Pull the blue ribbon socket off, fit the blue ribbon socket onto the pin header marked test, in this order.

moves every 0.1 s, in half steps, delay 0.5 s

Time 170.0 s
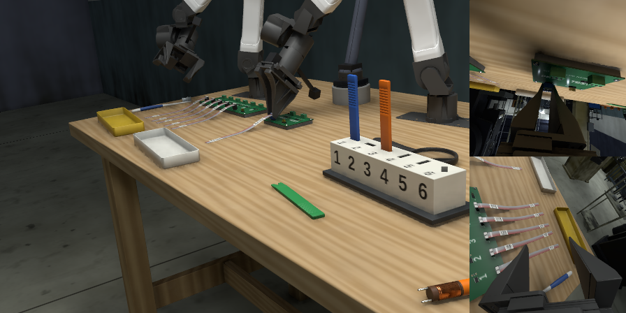C517 R455553637476555420421441483075 L516576579439572467554508416016

L500486502
L496478500502500500500
L496468500
L498460502
L498450502
L498444498
L504446492498500504500
L510460484496500504500
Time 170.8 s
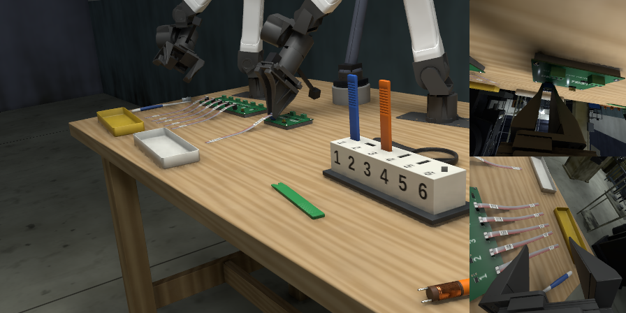C517 R455553637476555420421441483075 L515576578439572468554508416016

L517482474
L519492469
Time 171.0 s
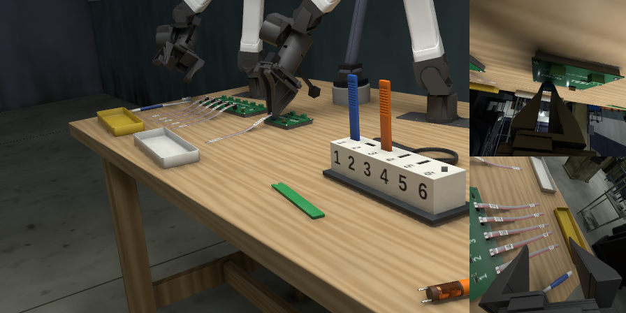C517 R455553637476555420421441483075 L516575579440573469554508416016

L523502459498500500500
L521508459
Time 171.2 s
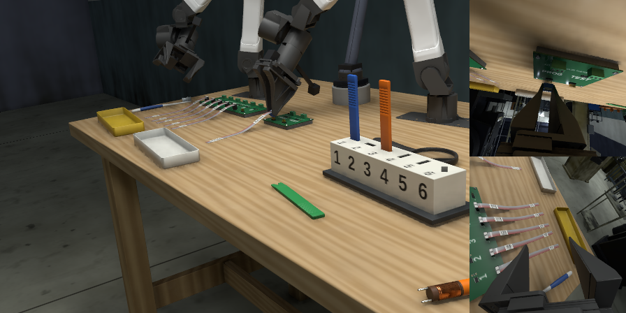C517 R455553637476555420421441483075 L515572579440574468554508416016

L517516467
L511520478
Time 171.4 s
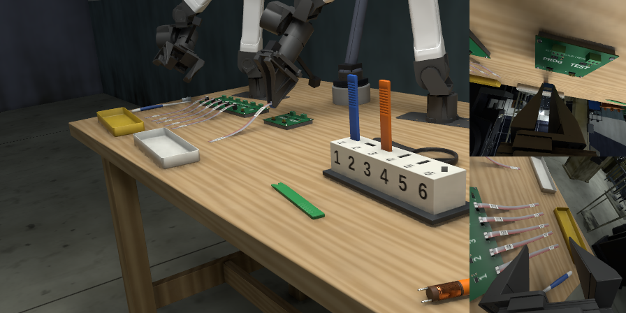C517 R455553637476555420421441483075 L516568577439572468554509416016

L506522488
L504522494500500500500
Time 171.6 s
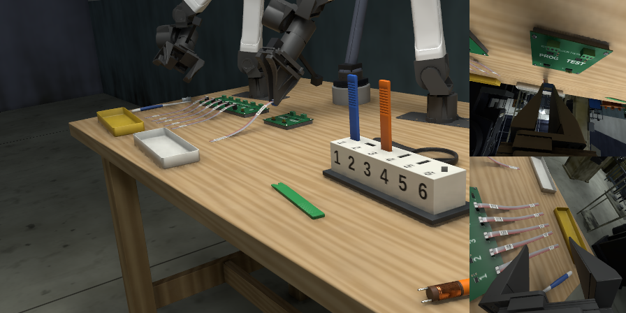C517 R455553637476555420421441483075 L517567576439572468553508416016

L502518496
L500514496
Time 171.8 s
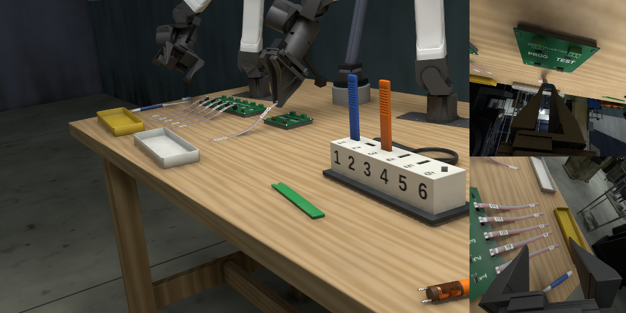C517 R455553637476555420421441483075 L519568572439572467554507416016

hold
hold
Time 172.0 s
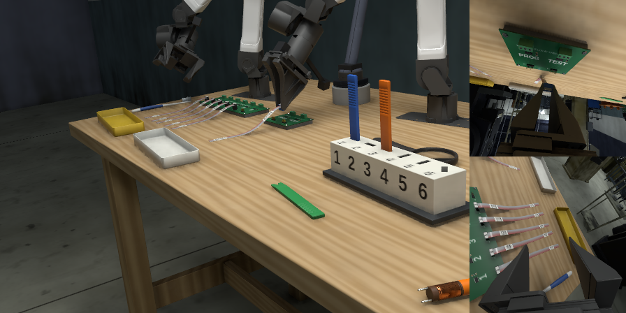C517 R455553637476555420421441483075 L521570570439572467554507416016

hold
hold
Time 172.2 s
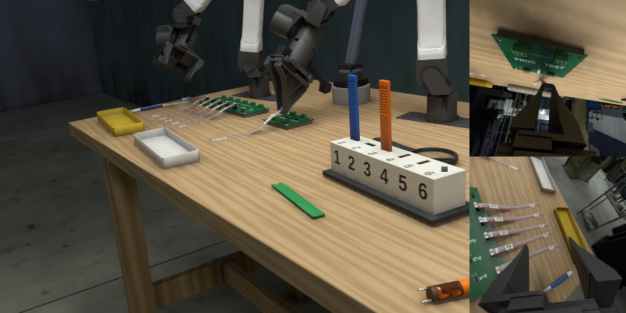C517 R455553637476555420421441483075 L521572569439572467554507416016

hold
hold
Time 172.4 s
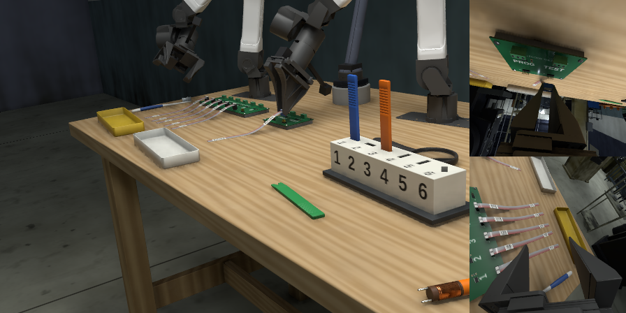C517 R455553637476555420421441483075 L521572569439572467554508416016

hold
L502504502496500504500
L502502502494502510500
L502502500492500512500
L500500500494500512500
L498498500496500510500
L498496500496500510500
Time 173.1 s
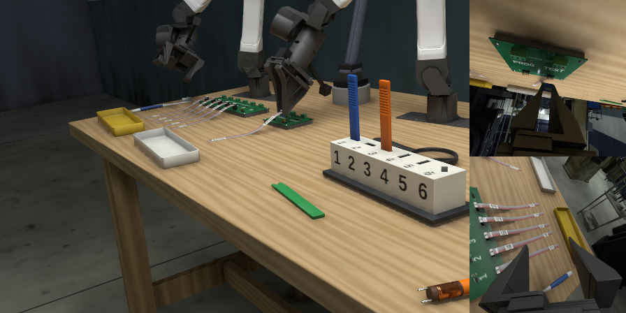C517 R455553637476555420421441483075 L521573569438572467554508416016

hold
hold
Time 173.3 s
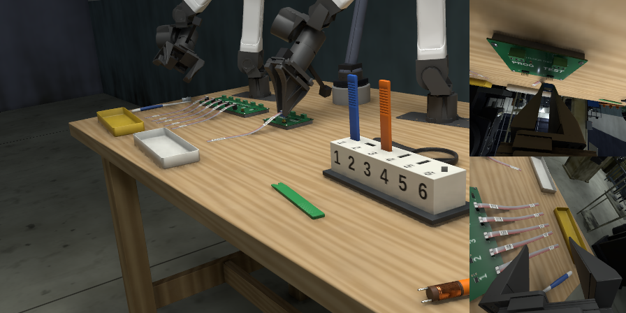C517 R455553637476555420421441483075 L521573569437570466553507416016

hold
hold
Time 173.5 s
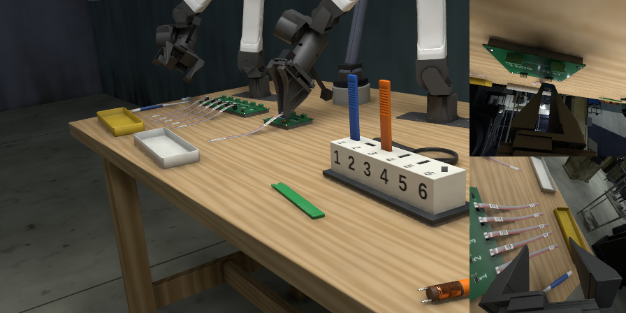C517 R455553637476555420421441483075 L521573569435567465553507416016

hold
hold
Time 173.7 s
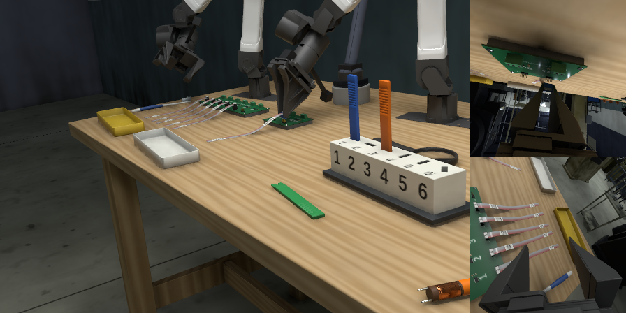C517 R455553637476555420421441483075 L521573569433565464553508416016

hold
L500500500
L500502498498502502500
L500504498
L500508500
L500512500
L502520498
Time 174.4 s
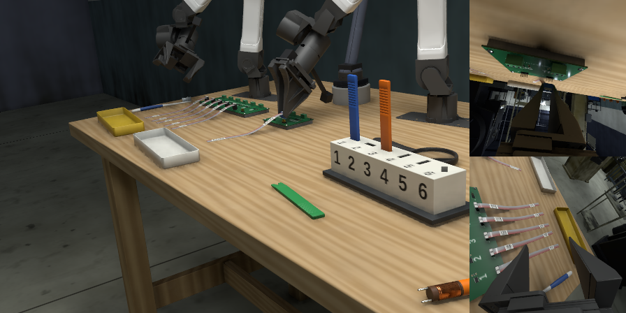C517 R455553637476555420421441483075 L521573569433565463553508416016

L500530498
L502538502
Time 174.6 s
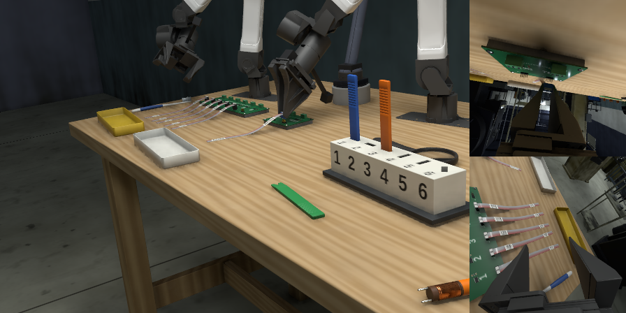C517 R455553637476555420421441483075 L521574569433564463553508416016

L502544502
L502550502
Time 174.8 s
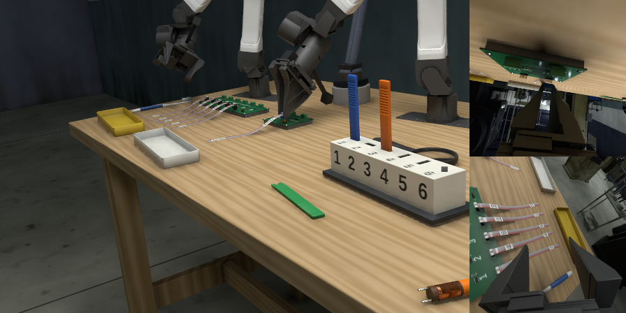C517 R455553637476555420421441483075 L521574569432564464553508415016

L502550502
L502544502
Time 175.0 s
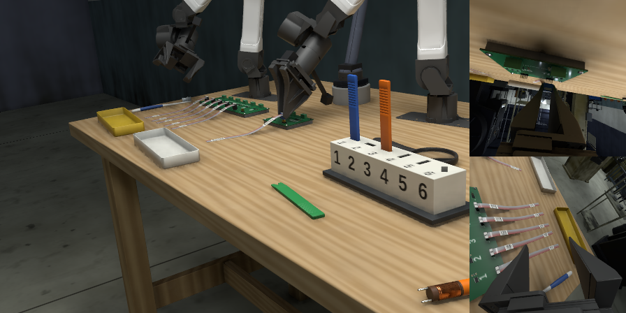C517 R455553637476555420421441483075 L521574569432563463553508415016

L502530502
L502514502
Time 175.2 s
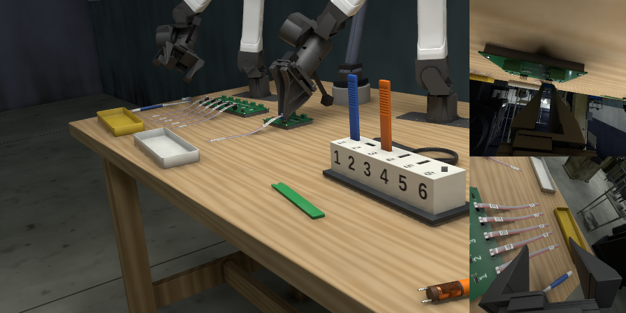C517 R455553637476555420421441483075 L521575569431562463553507415016

L500504502
L500498502
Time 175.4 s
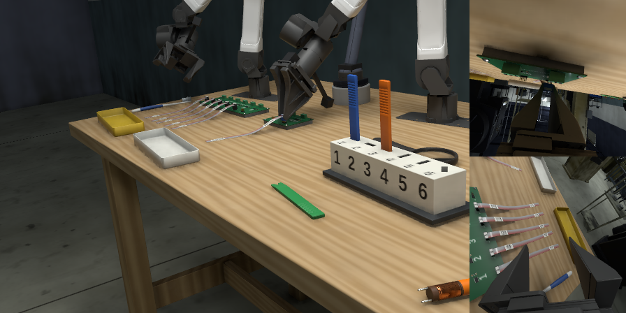C517 R455553637476555420421441483075 L521575569430561462553507415016

L500496502
L500494502
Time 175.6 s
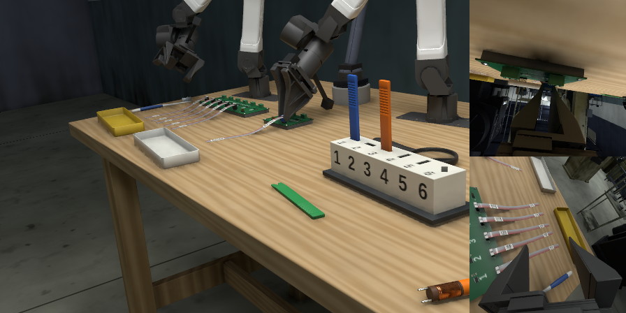C517 R455553637476555420421441483075 L521576569430560462553507415016

hold
L500496502502500500500
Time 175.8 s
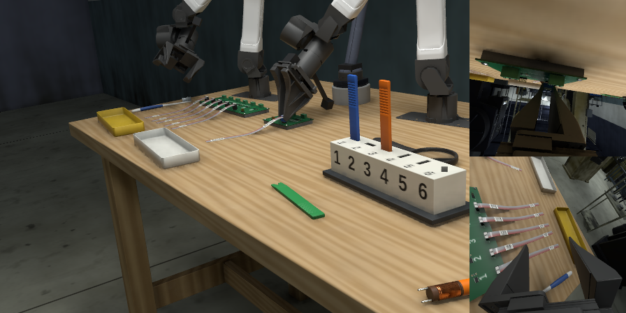C517 R455553637476555420421441483075 L521576569430561462553507415016

hold
hold
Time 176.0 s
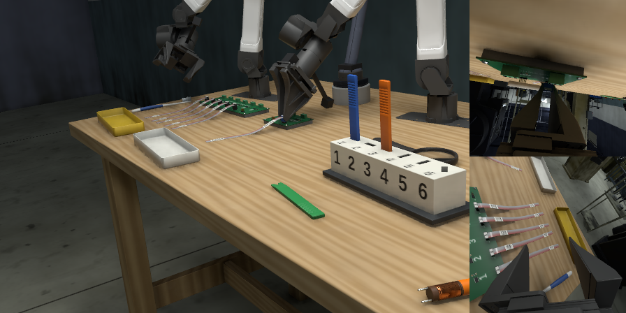C517 R455553637476555420421441483075 L521575569431563463552507415016

L500506502504498498500
L500518502508496496500
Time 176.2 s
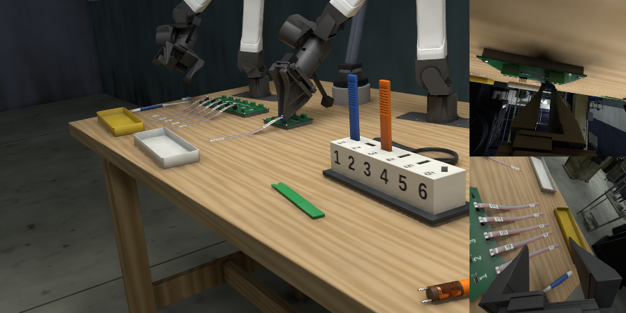C517 R455553637476555420421441483075 L521575569432563463552507415016

L500528502510496494500
L500540502510498492500
L500546502510498492500
L500550504510498490500
L500550504
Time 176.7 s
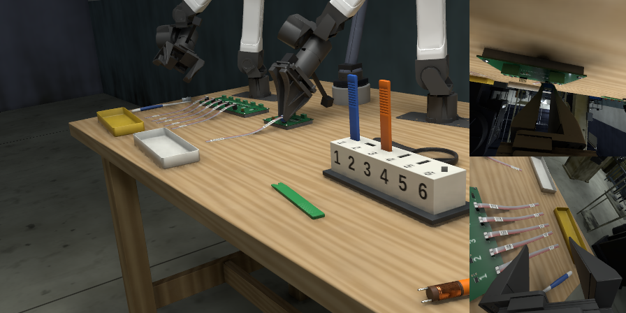C517 R455553637476555420421441483075 L521575569432563463553507415016

L500546504
L500530502508498494500
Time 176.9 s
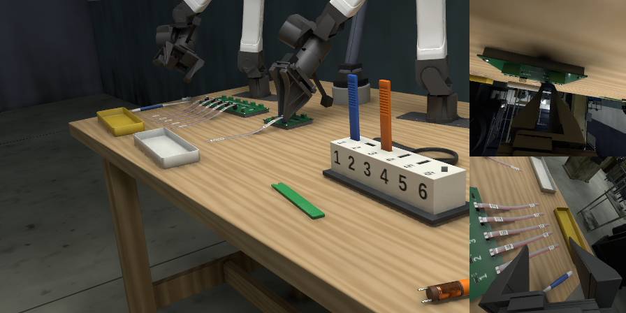C517 R455553637476555420421441483075 L521576569432564463553508416016

L500514502504498498500
L500502502
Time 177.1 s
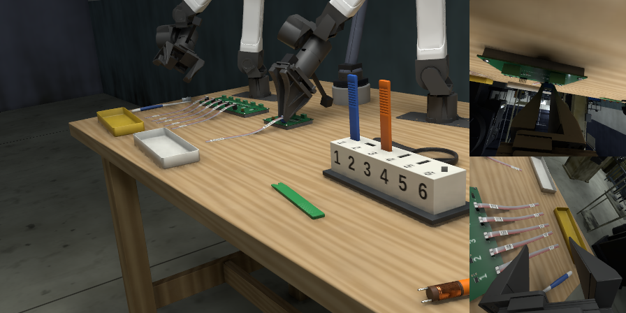C517 R455553637476555420421441483075 L521576569433564464553508416016

L500496504502500500500
L500492504
L500492502
L500492500
hold
hold
L500492502502500500518
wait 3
L502488502
L506480504
